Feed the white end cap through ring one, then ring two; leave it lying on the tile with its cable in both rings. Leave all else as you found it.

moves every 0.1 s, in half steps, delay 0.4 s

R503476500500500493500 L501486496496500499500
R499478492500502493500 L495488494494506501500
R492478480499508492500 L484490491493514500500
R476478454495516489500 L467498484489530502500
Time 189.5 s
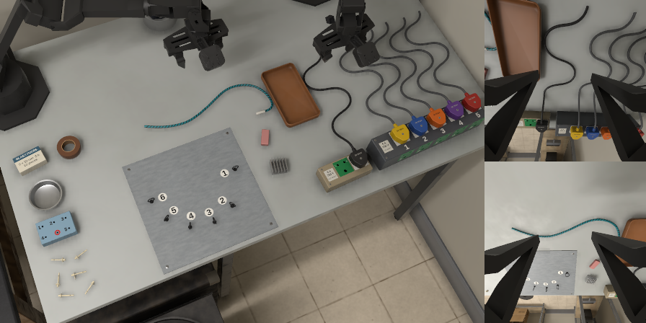C565 R486802454498600500588502547066 L574805464500600502589499546066

R463472420490528486500 L448508476486546502500
R449470391488536482500 L434514469483560503500
R440474376487542481500 L429520465482566505500
R435478369487544481500 L429524462481568506500
R434478371487544481500 L430526461480568508500
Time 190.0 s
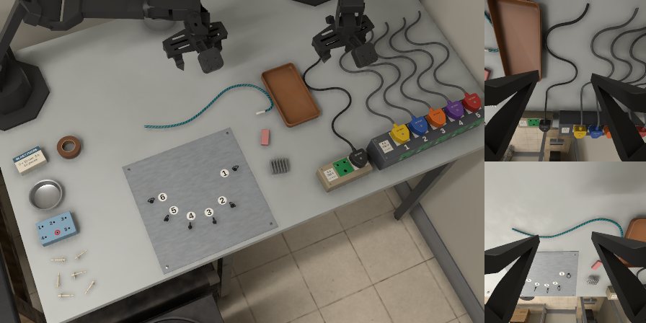C565 R484804451498600499590502544066 L572805463500600500592501539066

R434480371487544481500 L430524456479570510500
R434480371485544482500 L428522450478570511500
R432482370484544481500 L426524449479570512500
R432484370484544481500 L423526449480570515500
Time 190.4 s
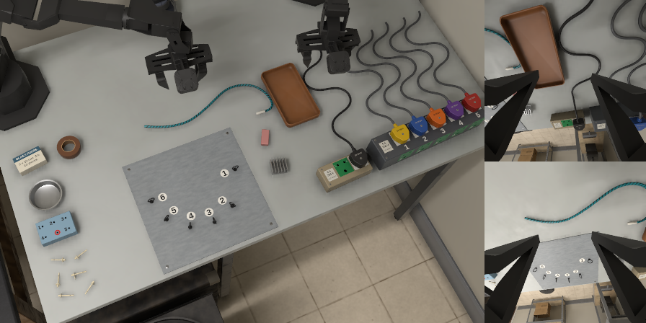C565 R475804433503600492597499524066 L562809458495600492600505503066

R434484371484544481500 L422528451480572515500
R434486371484544481500 L423532453481572516500
R434488374485544482500 L422534455486570517500
R437490378484542484500 L423534456489568516500
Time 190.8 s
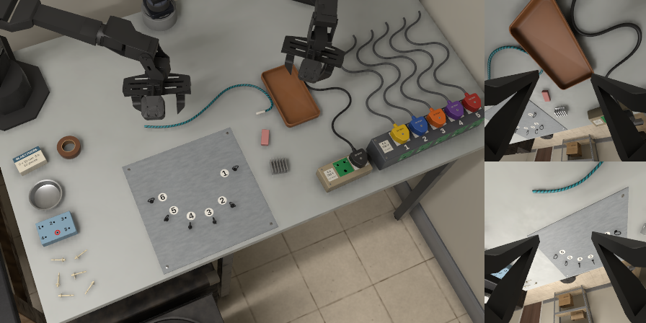C565 R464805414506599484600494501066 L551815452485598487593509464066

R445488393486536485500 L433526460491560516500
R458482417488528486500 L445518467494548513500
R473476447491518489500 L461506475493530510500
hold
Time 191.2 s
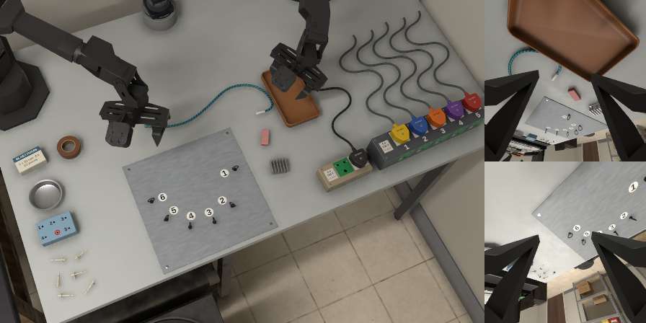C565 R454807395507597476597487478066 L540823447472595489570513430066

hold
R499474494495502494500
L492482487
hold
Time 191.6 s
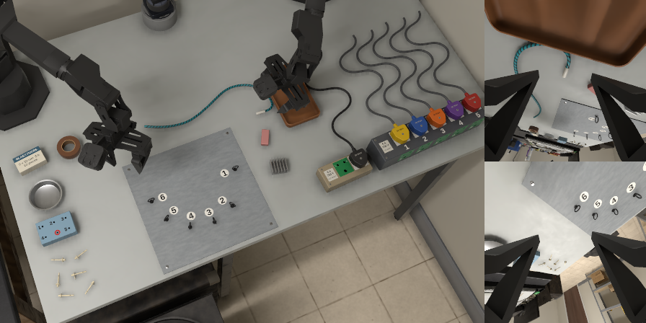C565 R447808382507595471592482465066 L533828443465593496550515415066

L494482488494502501492
L497488491
L501502496496500502477
L503516495494498505500
L502532497494496508477
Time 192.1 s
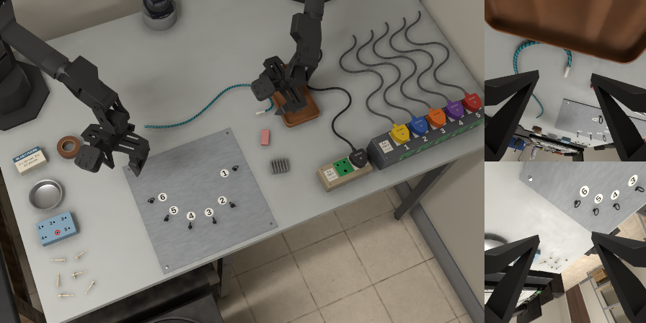C565 R447808382507595470592482464066 L533829443464593496549516414062

L503540495493494510500
L505540493493494510492
L503534492
L502528494
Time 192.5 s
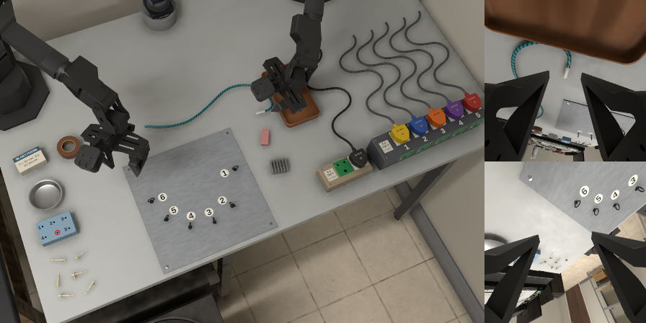C565 R447808382507595470592482464066 L532832443462593495549515414031

L502518494
L501522496497498500478
hold
hold
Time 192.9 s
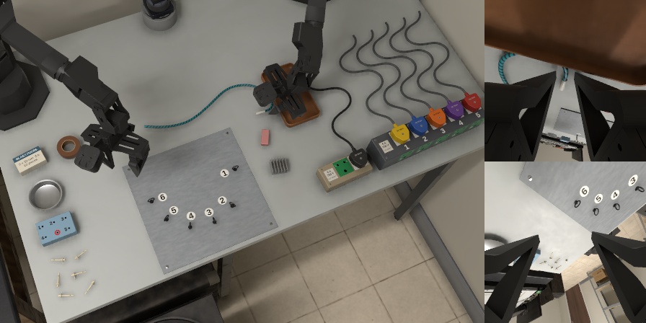C565 R447808382507595470592482464066 L533837443459591493550516415022

hold
hold
hold
L481488506497500500500
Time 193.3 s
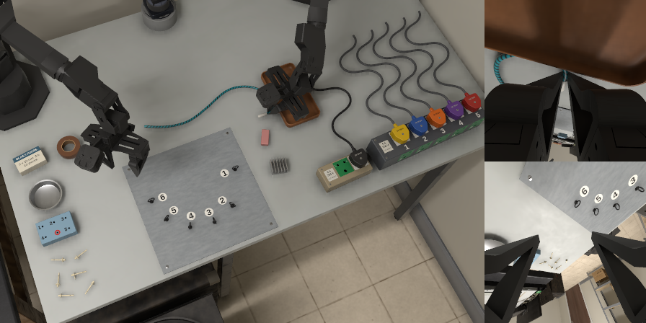C565 R447808382507595470592482464066 L534838441458590489551514415005

L469460505494498501500
L437446517493494503500
L403436530493492503500
L374436534491488503500
L362444533492482504500
L357462520495476504500
